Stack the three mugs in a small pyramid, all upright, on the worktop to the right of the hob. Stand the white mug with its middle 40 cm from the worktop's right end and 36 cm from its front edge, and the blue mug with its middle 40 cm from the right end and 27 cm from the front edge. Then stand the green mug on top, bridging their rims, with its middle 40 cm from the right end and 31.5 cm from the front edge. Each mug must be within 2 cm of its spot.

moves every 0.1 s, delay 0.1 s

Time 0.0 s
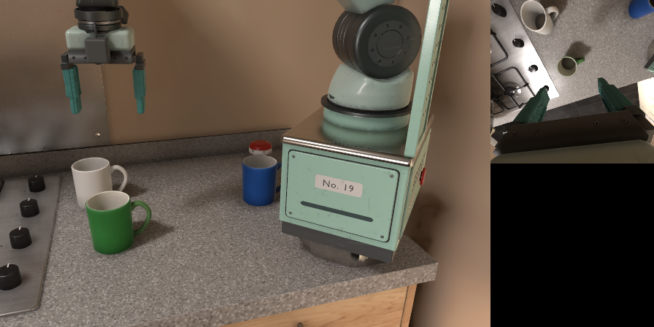C522 R445547428498600504599502511094e511439437

hold
R496505507502496500500
R490512517506490501500
R484519528510484502500
R478526538514479503500
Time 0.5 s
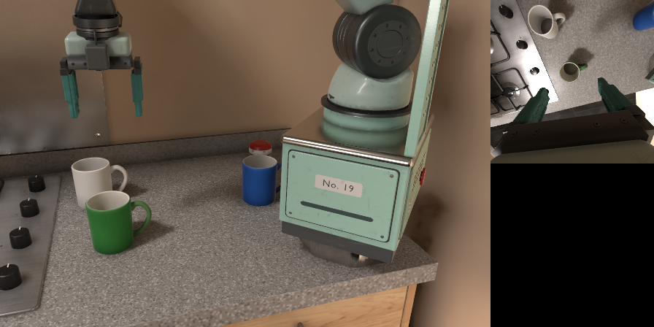C522 R441552435495599512597501526094e507442437

R473530544515476505500
R472532544515474507500
R473533542514475509500
R473534540513476509500
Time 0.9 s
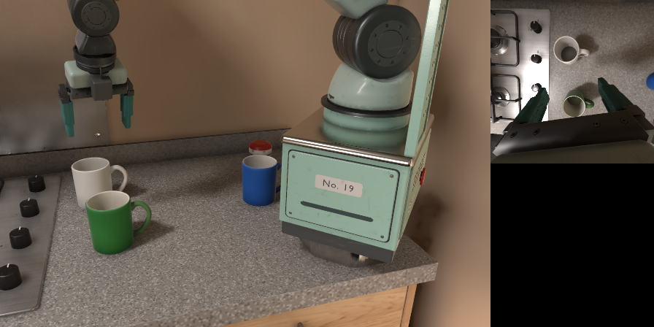C522 R429566454478593528581501559094e496450436

R473536538512478510500
R476536533509480510500
R481530524506485507500
R487522514504492504500
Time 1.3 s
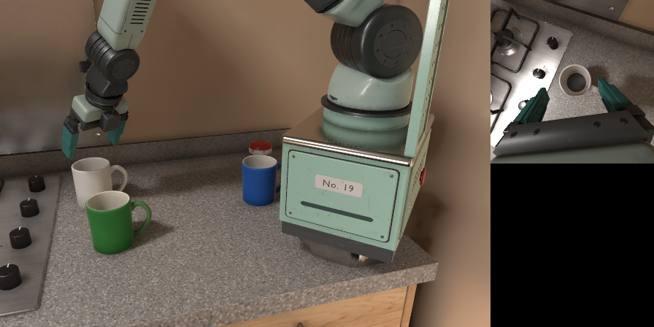C522 R419581468459585531560500580094e485465425

R493515507502496503500
hold
hold
hold
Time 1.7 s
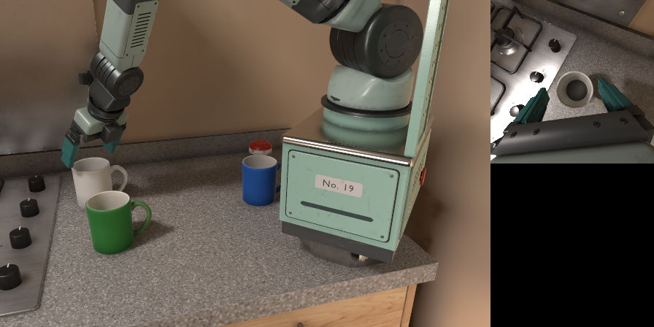C522 R417585470455584531557500582094e482471420

R499502501
R498509502
R496517504
R495524505
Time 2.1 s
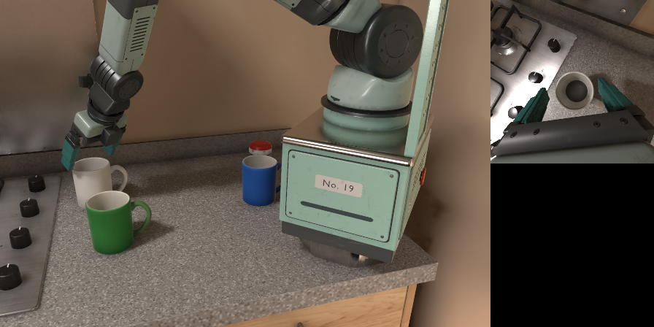C522 R416589471455584531557500582094e480475419

R494526506
R495521505
R497514503
R499507501
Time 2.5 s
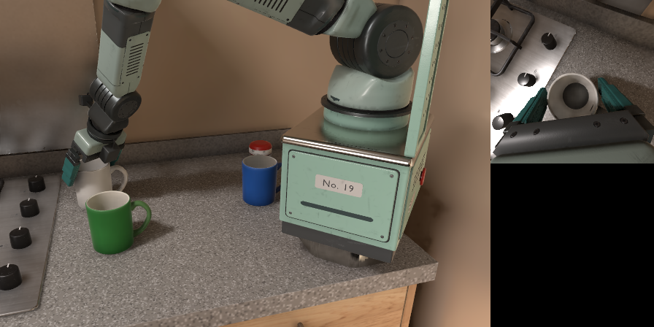C522 R414597473455584531558500582094e476483419

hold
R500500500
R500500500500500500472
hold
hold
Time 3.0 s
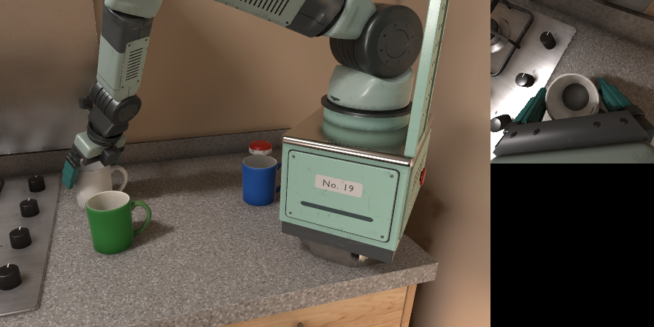C522 R414598473455584531558500582094e475485418

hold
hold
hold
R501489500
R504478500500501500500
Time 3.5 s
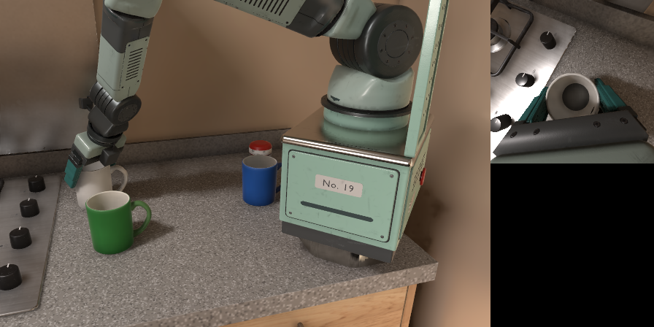C522 R414597473455584531558500582082e476483419

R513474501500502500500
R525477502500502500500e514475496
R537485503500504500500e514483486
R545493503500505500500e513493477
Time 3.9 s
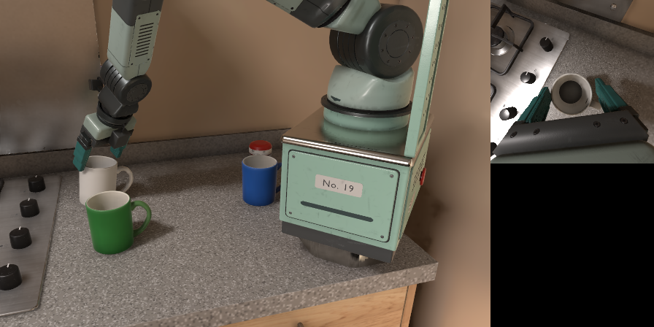C522 R425587474456584533561500579085e482473416

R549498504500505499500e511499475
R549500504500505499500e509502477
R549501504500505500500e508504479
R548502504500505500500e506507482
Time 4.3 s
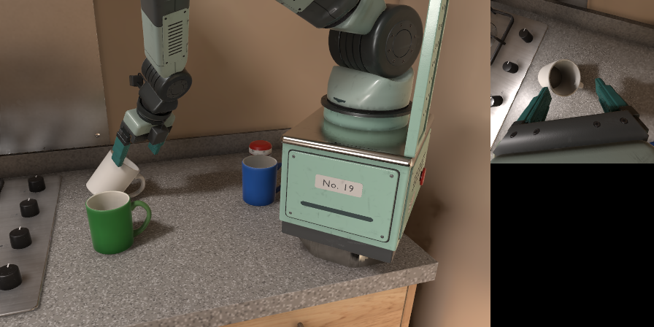C522 R446587476459584536567501575085e487474406

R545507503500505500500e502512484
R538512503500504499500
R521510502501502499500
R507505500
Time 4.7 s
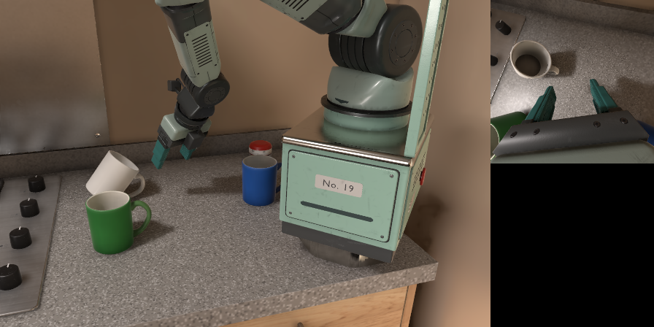C522 R462590477461584539571500571066e486480400

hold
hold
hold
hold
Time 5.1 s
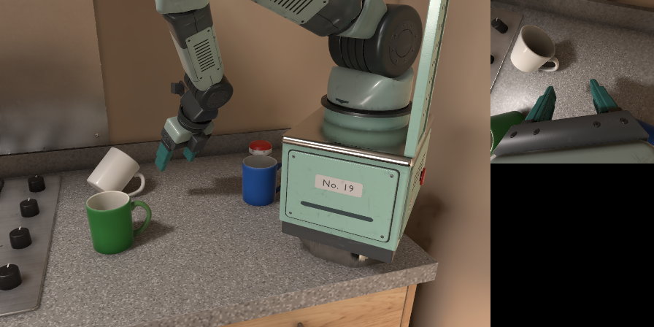C522 R462590477462584539571500571066e486480400

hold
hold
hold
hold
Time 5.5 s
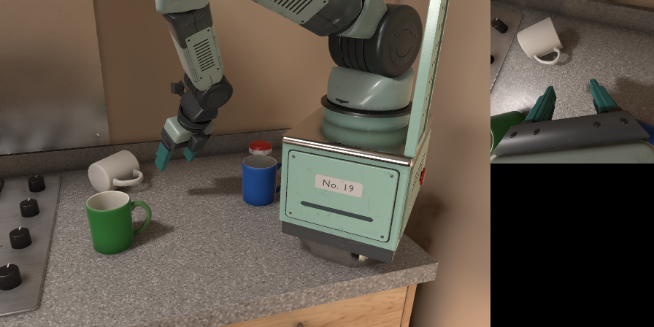C522 R462590477462584539571500571066e486480400

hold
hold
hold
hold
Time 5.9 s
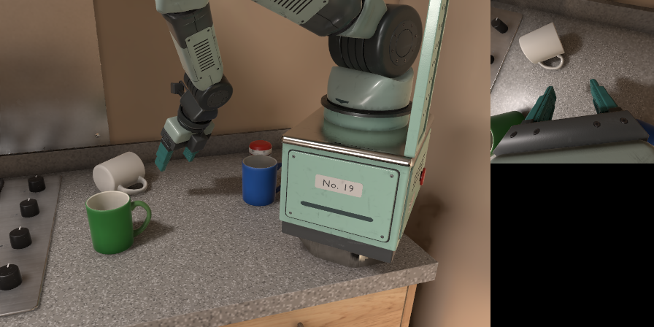C522 R462590477462584539571500571066e486480400

hold
R495499503496507497528
R490498505492514494500
R488497506490517493500
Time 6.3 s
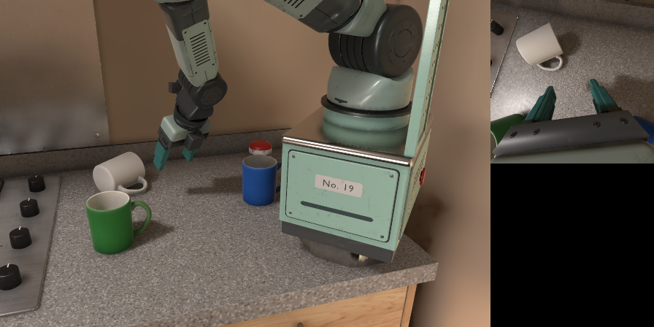C522 R460590478469588537577500563067e486472409

R488497506490517493500
R487497506490517493500
R486497507489517494500
R485496507489517496500e509488576
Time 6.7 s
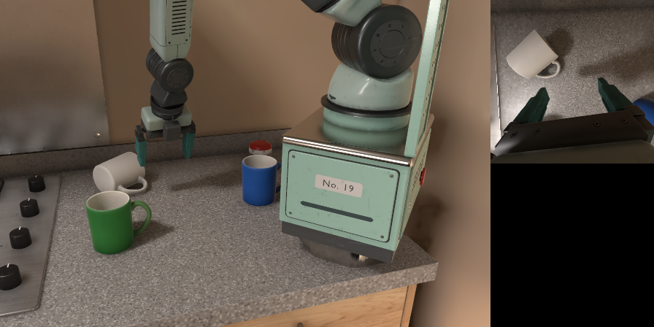C522 R454589481488595529591499541094e487459443

R485497506488518496500e508498563
R483499505484521496500e507506561
R479499506481524497500e507513561
R477500506481525499500e506517554
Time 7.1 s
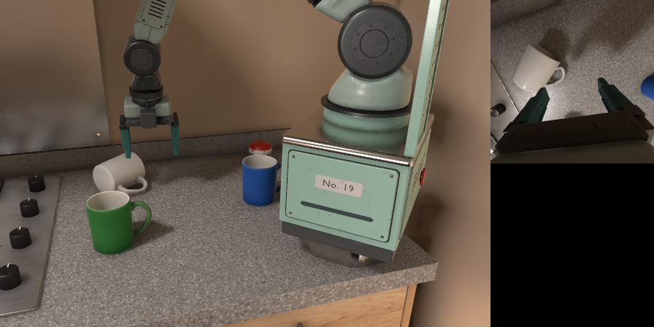C522 R446588483499600510599500510094e490461469

R476501506481526501500
R476502506481526503500
R475502507481526504500
R474503507482525506500
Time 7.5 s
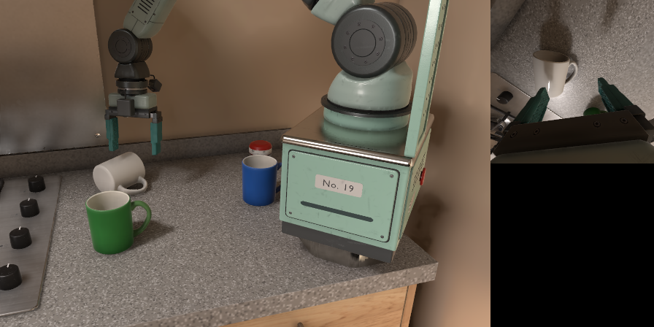C522 R436588486495598482596500471094e492470488

R474504507484524507500
R479504507488520507500
R486503505492514505500
R493502502496507503500
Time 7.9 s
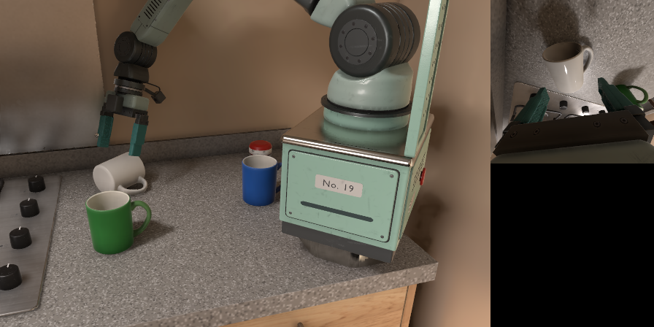C522 R426589488479592467583499444094e495477499

R497501500
hold
R500500500500500500500
R500502500
R499508499
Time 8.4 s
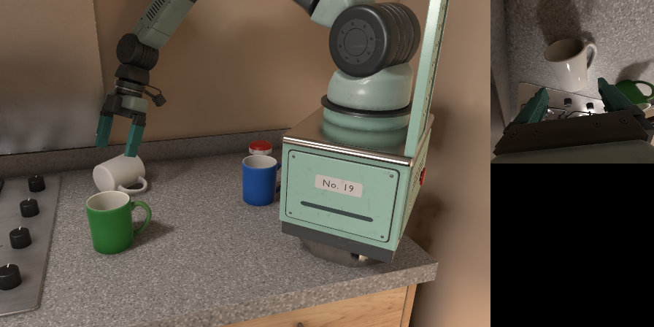C522 R426589488477591467582500443094e496478500

R498515498500499500500
R498521498500498500500
R499524499
R499523499
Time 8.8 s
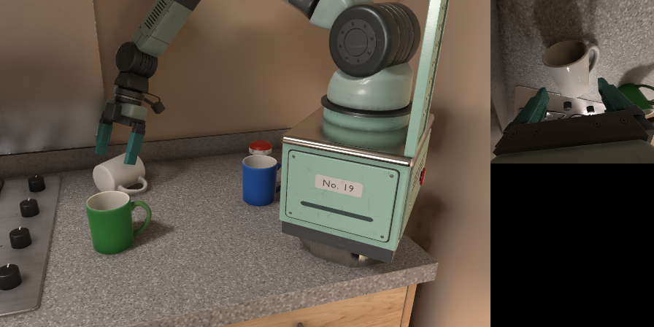C522 R425597488478591466583500444094e493484501

R500521499
R500515500
R499510500
hold
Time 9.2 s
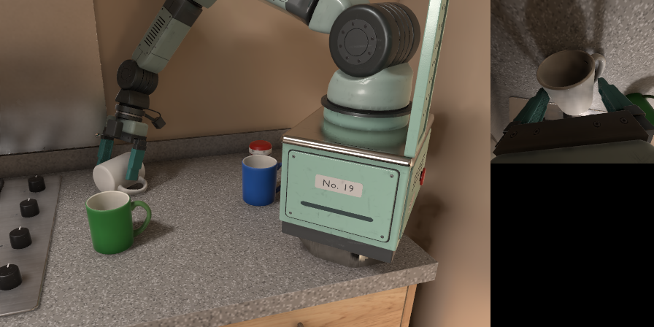C522 R425605488477591466583500444094e491490502

R500502499
R500500500500500500472
hold
hold
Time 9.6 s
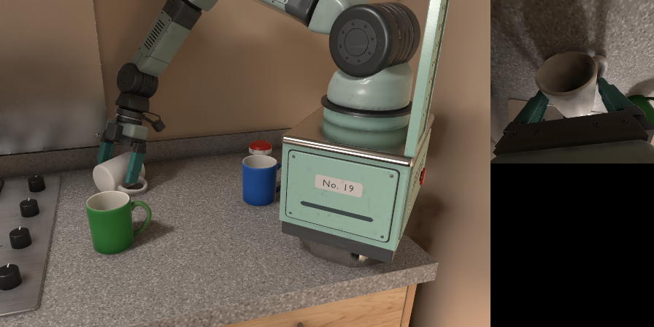C522 R425606488477591466583500444083e491490502

hold
hold
hold
R500488500
R501477500501499500500
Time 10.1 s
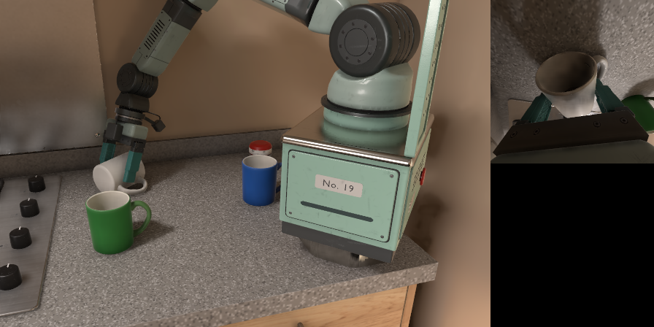C522 R425604487478591466583500444078e491489502

R505474498505497497500
R511479496509494494500
R517485493515490491500
R522492492519487489500
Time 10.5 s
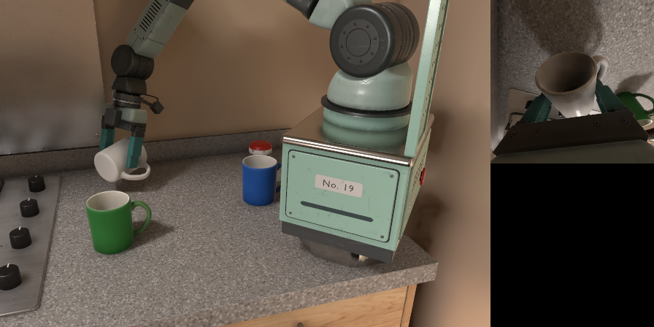C522 R429595486488597478588500452078e489477491

R523496492521487489500
R523498493522487490500
R523499493523486492500
R523499493524486493500e486493426
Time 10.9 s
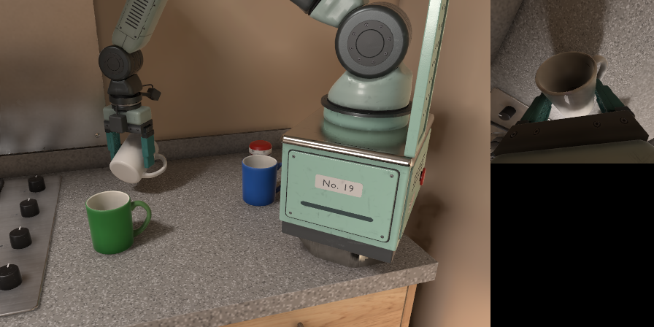C522 R440594483503599510596500471078e482469465

R523499493524486494500e488500419
R522498493524486495500e493507415
R523499493525487496500e498516411
R523499493525487497500e504528404
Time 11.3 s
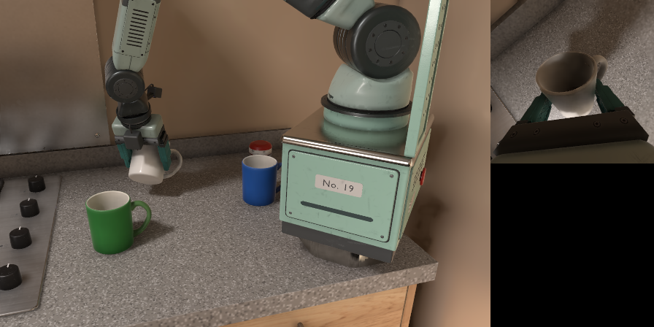C522 R448594480504591541599500489078e480469439

R522498494525486499500e513541399
R521498494525486500500
R522499493526486501500
R521500493525486503500
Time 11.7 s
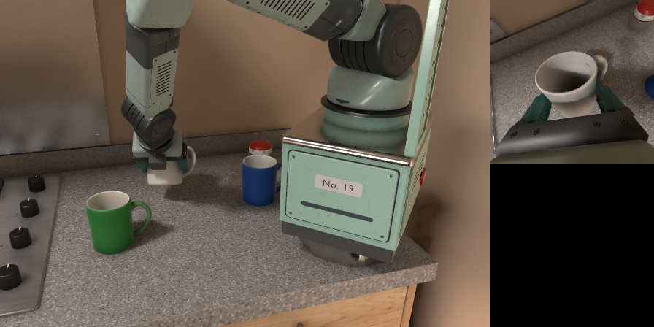C522 R459594477491567574599500512078e490493387

R519503494523487504500
R516506495519490504500
R510511497512493503500
R505513499506497501500
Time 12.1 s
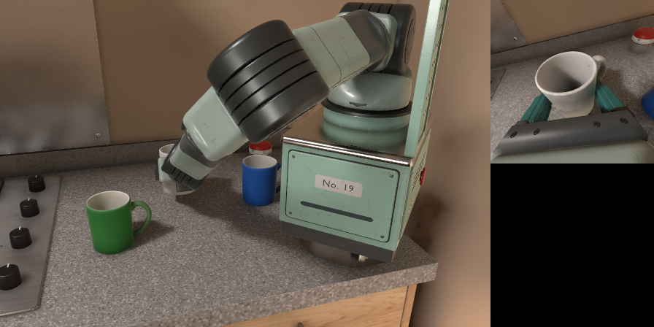C522 R466597475475544586596500528078e512525365

R502509500503499500500
hold
hold
R500500500
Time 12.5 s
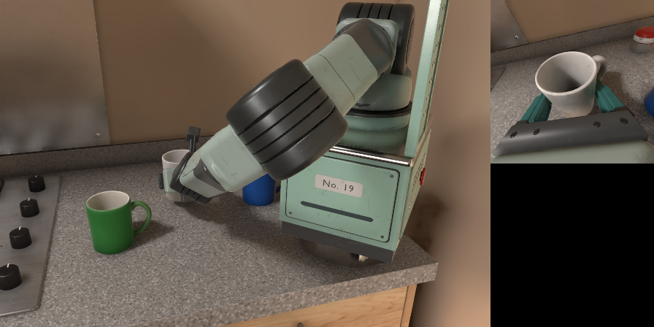C522 R466600475474542587596500529078e514529364

R500501500
R500506499
R500511500
R500510500
R500507500
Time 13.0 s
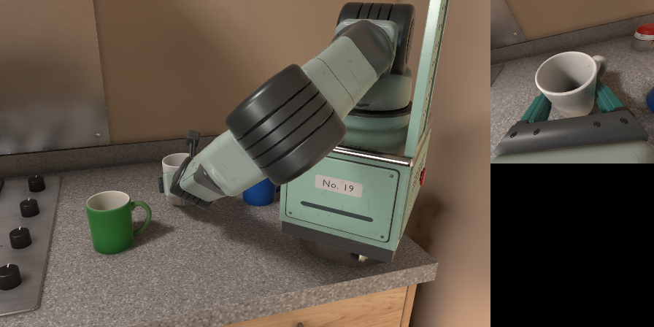C522 R466603475474542587596500529078e514532365

hold
R500502500500500500516
hold
hold
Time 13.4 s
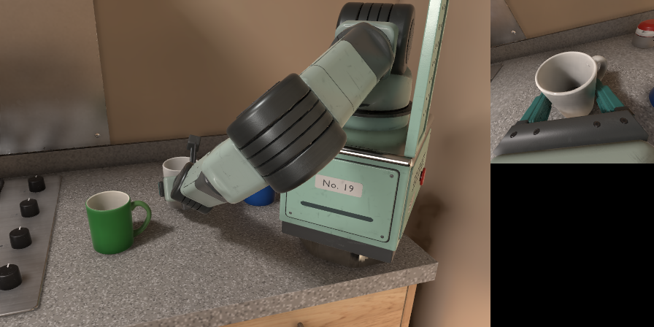C522 R466604475474541587596501529078e514533365

hold
hold
hold
R502489494
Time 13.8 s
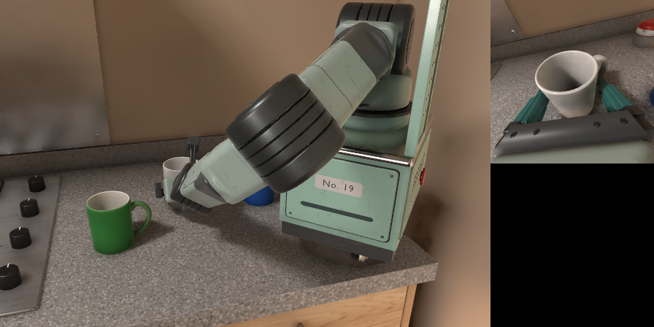C522 R466605475474542587596500529094e514533365

R504477487
R506464480
R507456477
R509456478499502499500
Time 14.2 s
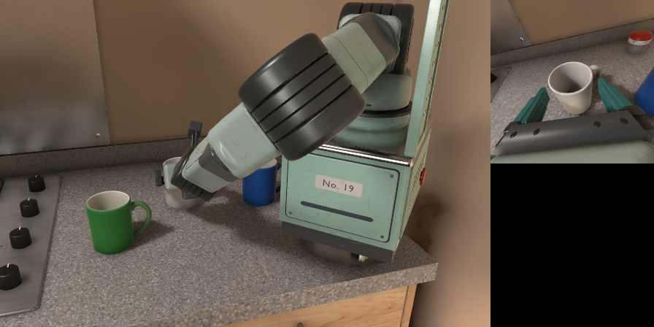C522 R468593468474542587596500529094e517523362

R512463483497505499500
R518474492493511499500
R525485502490518498500
R531493510486524499500
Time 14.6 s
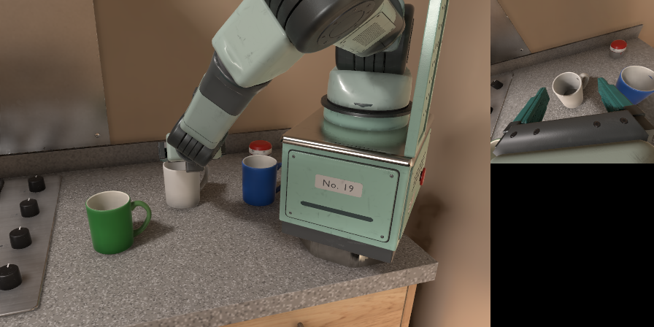C522 R476578463489551585599500513094e517489367

R534498513483527500500
R535501514483529502500e466452558
R534503514483529503500e471460559
R533504513483528505500e475464563
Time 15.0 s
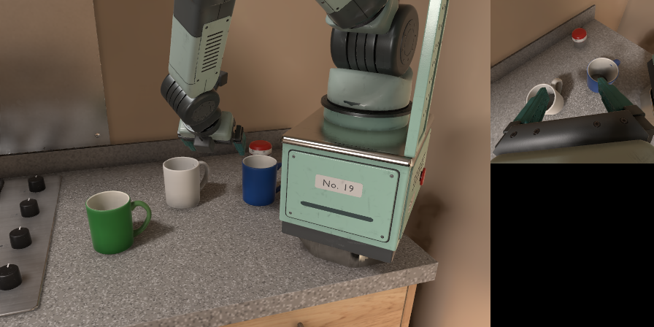C522 R492578469520571567596500471094e502467392

R532505512484527507500
R530507512486527508500
R526510511488524508500
R520513509492517506500
